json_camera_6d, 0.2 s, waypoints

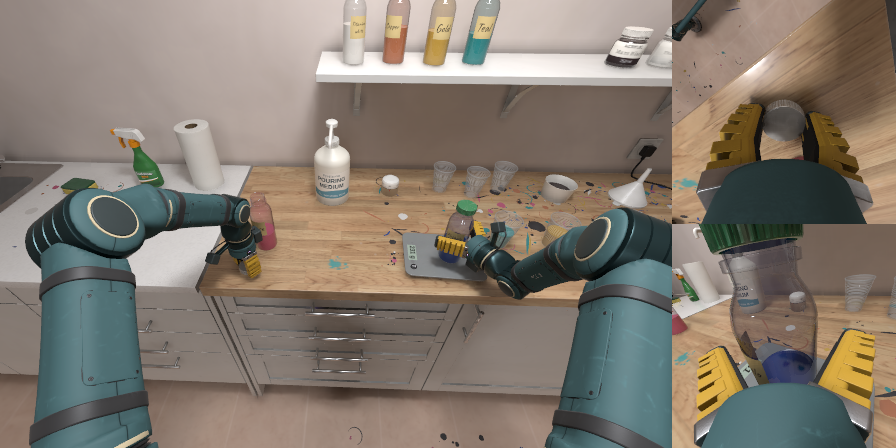R 320 22 829, -47 -54 70, 88 -32 35, 87. L -247 115 850, 0 75 67, -71 -47 52, 41. Camera 1584, 0 -74 -67
{"right": {"position": [0.320, 0.022, 0.829], "rotation": [-0.035, -0.783, -0.621, 0.882, -0.317, 0.349], "gripper": 0.087}, "left": {"position": [-0.247, 0.115, 0.850], "rotation": [-0.705, 0.470, -0.531, -0.709, -0.471, 0.525], "gripper": 0.041}}

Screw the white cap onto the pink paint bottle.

{"right": {"position": [0.359, 0.071, 0.761], "rotation": [-0.035, -0.784, -0.620, 0.882, -0.316, 0.350], "gripper": 0.087}, "left": {"position": [-0.244, 0.076, 0.798], "rotation": [-0.112, 0.662, -0.741, -0.994, -0.077, 0.081], "gripper": 0.032}}
